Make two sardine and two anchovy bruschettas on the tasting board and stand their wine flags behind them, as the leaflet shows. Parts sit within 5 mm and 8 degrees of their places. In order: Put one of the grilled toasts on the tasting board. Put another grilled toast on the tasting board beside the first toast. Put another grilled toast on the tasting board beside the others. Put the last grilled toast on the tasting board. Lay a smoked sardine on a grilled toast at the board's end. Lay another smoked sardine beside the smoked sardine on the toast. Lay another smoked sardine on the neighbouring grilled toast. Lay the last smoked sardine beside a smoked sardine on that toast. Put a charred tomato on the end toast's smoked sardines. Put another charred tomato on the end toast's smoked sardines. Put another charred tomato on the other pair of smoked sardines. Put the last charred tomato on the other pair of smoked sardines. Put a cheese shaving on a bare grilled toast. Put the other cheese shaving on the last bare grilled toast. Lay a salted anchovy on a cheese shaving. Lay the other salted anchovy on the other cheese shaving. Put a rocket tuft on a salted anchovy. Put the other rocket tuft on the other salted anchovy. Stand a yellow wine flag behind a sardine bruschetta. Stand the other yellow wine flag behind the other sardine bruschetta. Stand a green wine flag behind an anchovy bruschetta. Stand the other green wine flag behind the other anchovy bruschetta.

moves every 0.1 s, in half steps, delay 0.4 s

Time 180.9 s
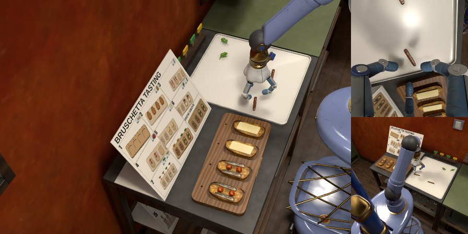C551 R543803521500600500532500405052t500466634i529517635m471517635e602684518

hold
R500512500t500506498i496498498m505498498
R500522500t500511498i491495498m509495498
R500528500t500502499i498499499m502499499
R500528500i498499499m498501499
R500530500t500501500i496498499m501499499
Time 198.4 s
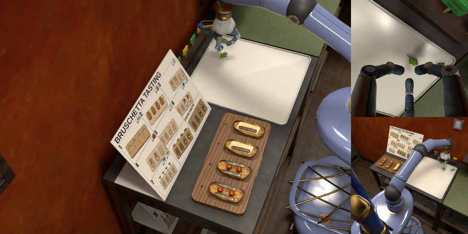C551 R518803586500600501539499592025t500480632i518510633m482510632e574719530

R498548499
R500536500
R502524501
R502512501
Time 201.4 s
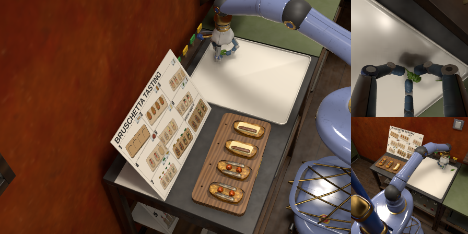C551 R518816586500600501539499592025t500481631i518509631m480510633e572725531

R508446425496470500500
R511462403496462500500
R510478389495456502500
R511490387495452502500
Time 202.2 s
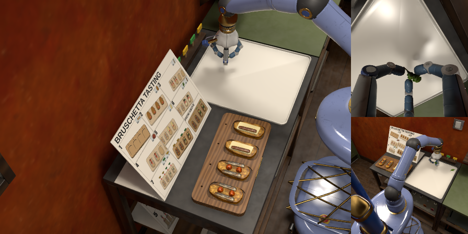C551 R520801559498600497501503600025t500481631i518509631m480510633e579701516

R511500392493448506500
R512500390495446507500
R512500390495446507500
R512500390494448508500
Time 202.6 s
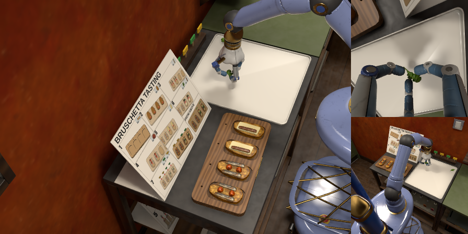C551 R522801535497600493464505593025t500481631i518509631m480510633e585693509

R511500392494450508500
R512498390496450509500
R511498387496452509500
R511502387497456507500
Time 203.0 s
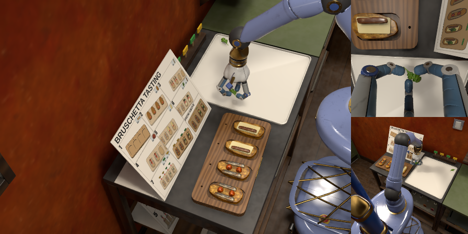C551 R525801512495599488431505572025t500481631i518509631m480510633e589688503

R510506389497460507500
R510512394497466507500
R510526415498476506500
R508536440498484504500
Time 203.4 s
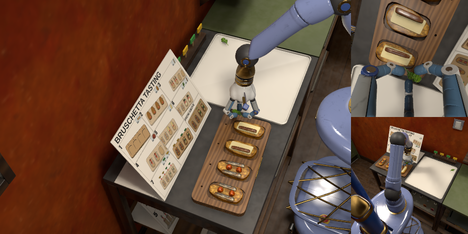C551 R527801488493599484410501543025t500481631i518509631m480510633e592685498

R502538468
R500530489
R500518500
hold
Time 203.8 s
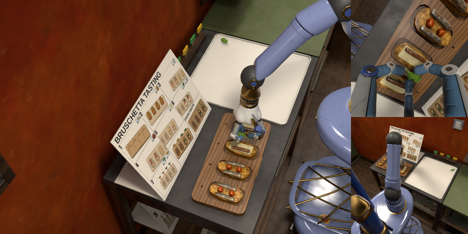C551 R528807470493598482403497525025t500481631i518509631m480510633e589687492

hold
hold
hold
hold
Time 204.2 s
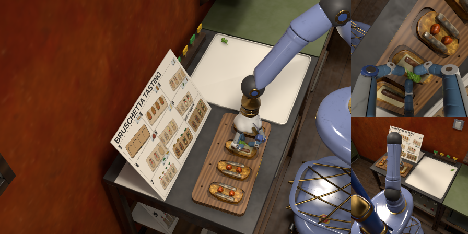C551 R528811468493598482403497524025t500481631i518509631m480510633e586689492

hold
R500500500t500500499i497500499m505499497
R498502499t500497500i500502500m502501498
Rt500494501i503504501m499503499
R500498500t500493501i504504501m497503500
R502486501t500495501i504504501m497503500
R502474501t500498501i503502501
R502462501m499501501
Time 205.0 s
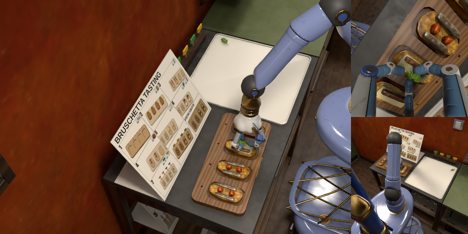C551 R528811468493598482403497525028t500479631i519509631m480510632e586689492

R500460500
R500472500
hold
hold
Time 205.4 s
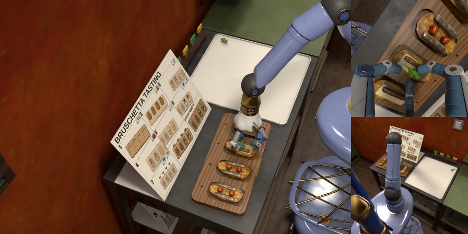C551 R528807468492598482403497525038t500473633i523513632m477514632e589687492

hold
R500500522502498501500t500495500i504502500m496502500
R498498547501494503500t500491504i509505506m491505506
R495496578502490505500t500487511i510506511m489506511
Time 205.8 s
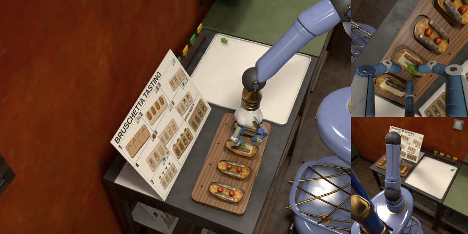C551 R528803468492598482403497525038t500473633i523514633m476514633e591685492

R492494601506486507500t500487513i511506512m489506512
R492494622509482508500i507504508
R491494635509480508500
R492494638511478509500t500498501
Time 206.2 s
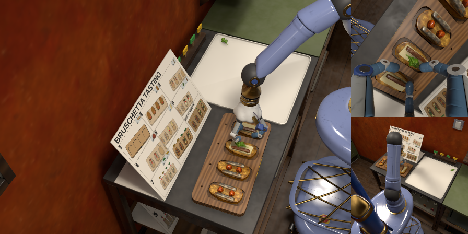C551 R528803478491598482402495521056t500464638i531518639m468518639e592685496

R492496638513476510500t500500499
R492494638514474508500t500500499
R492494638514472508500
R491494639515472511500
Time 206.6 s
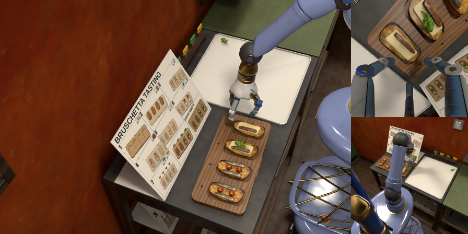C551 R526801505488598487401488506073t500456647i538522647m462522647e594685507

R492494638515472511500
R492494636516474509500
R492494638518474508500
R490494637518474508500
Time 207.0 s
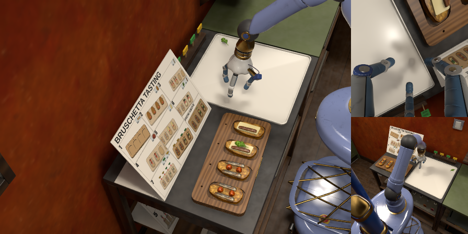C551 R524800535483598494403482484072t500456646i538522647m462522647e596688519

R490494637517474507500
R489494639515476506500
R490494637515478506500
R492494627513482505500
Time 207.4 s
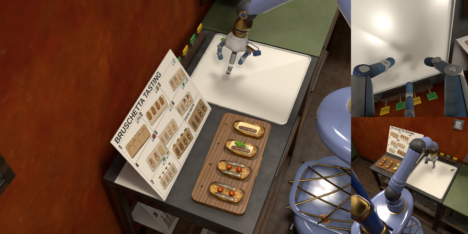C551 R523799564478598501409480463072t500456646i538522647m462522647e597694531

R491496613511486505500
R492496586509490504500
R495498559507494503500
R496498529
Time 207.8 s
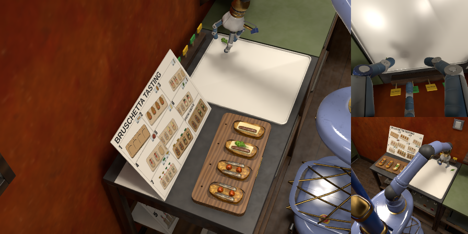C551 R521798593475597506417482447072t500456646i538522647m462522647e597705544

hold
R497498501
R498498499
hold
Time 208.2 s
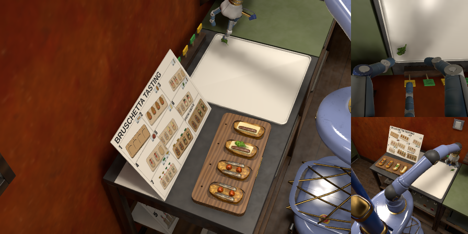C551 R520797606473596508421483442072t500456646i538522647m462522647e596713550

hold
hold
hold
R499522502
R496548505
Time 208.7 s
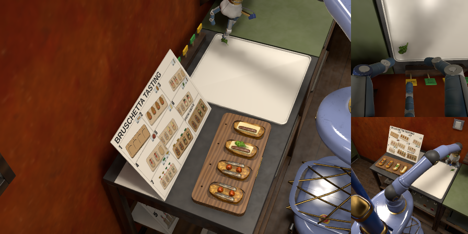C551 R520797606473596509421483442072t500456646i538522647m462522647e596713550

R496568505
R497574503
R499558502
R498538499
R494518493
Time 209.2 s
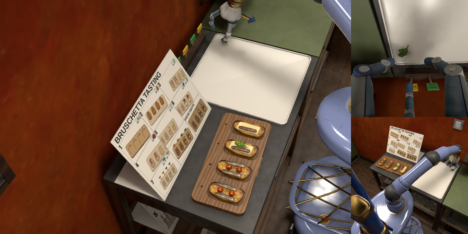C551 R520806607473596509421483442072t500456646i538522647m462522647e594718551

R488508488
R484502487
R485502485
R483502484
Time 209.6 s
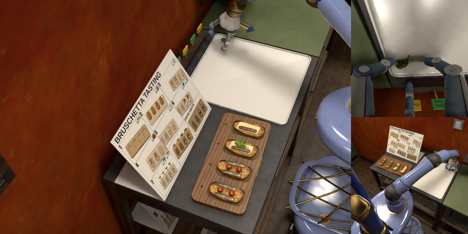C551 R519815607473596509421483442072t500456646i538522647m462522647e593722553

R485502485
R489502491
Rt500501501
hold
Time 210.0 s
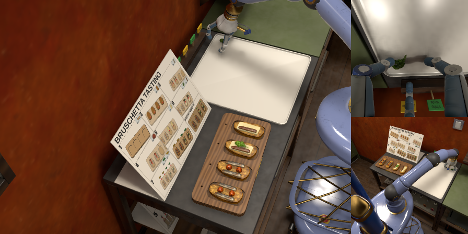C551 R516815604473596509421483442073t500456646i538522647m462522647e591722551

hold
R501482498t500506494i495497494m505497494
R501462498497502501500t500509490i490494487m510495487
R504454502490524498500t500511487i490494487m510495487
R507462503483550493500t500510491i492495492m508495492
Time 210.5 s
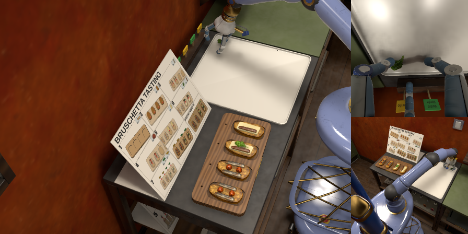C551 R514815603473596509420483442072t500456647i538522647m462522647e590722550

R508472501479572489500t500504499i500500501m500500501
R510480502478584486500t500494505i500500499m500500499
R510488502478590484500t500496501i498499499m502499499
R510492502483590484500t500502496i498499498m502499498
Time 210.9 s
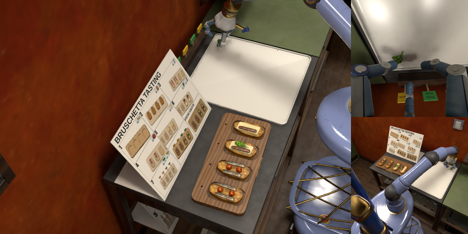C551 R515808603475597508414482452048t500467635i527516634m473516634e589720549

R513492501487586486500t500506495i498499499m502498499
R514494502491576485500t500505498
R512498503494558489500t500503499m501499500
R510502502497538492500
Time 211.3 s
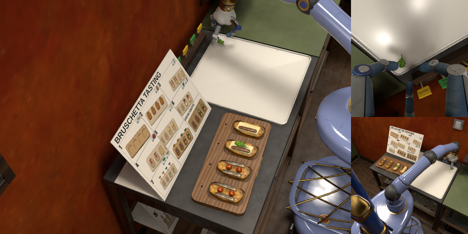C551 R517804603488599504402488514047t500466636i526515633m474515633e583726546

R506500500498518495500i499500500
R503500499499506497500
hold
hold
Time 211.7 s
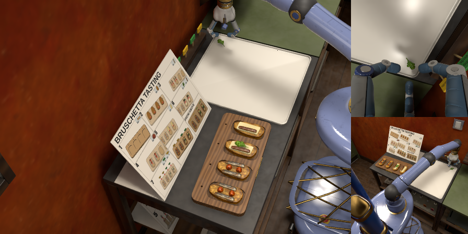C551 R520803603498600502420498559040t500472633i525514633m476514632e580733546

R502498501500500500500
hold
hold
hold
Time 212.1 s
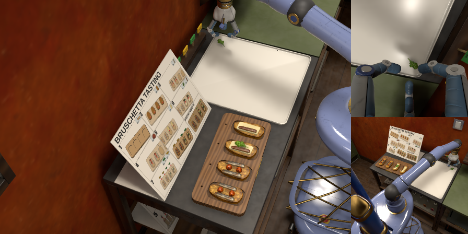C551 R521803603500600502423499564040t500472632i524514632m476513633e579734546

R499502508506494500500t500495502i505503502m495503502
R499502517512490498500t500491506i510506508m490506508
R499502519516488498500t500486513i511506512m490506512
R499504517517486496500i509505511m491506511
R500502515517484496500i505503506m495503506
R500502515517484496500
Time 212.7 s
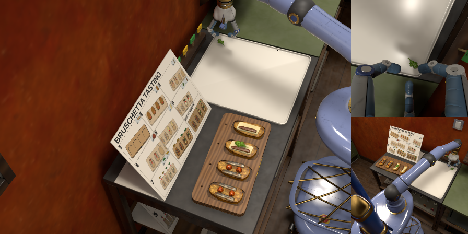C551 R521803605500600504421497561045t500470634i526515634m473515634e579734546

R498504514517486496500
R497504516518486494500t500498500
R499508519518488494500
R499512519515488495500
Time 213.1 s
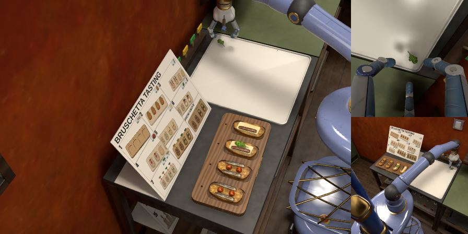C551 R521804609502598517414493551071t500458646i538522646m462522646e578730543

R501518518
R500524515
R500528511
R500532504
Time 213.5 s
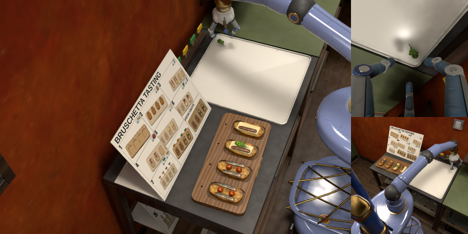C551 R520805613503596528410491543072t500456646i538522646m462522646e577729541

R500530500
R502526501
R503512508
R509500515
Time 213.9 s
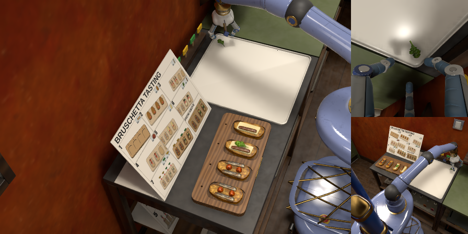C551 R520811615503595530409491541072t500456646i538522646m462522646e576734543

R515498511
R518496503
R522496499
R524498495
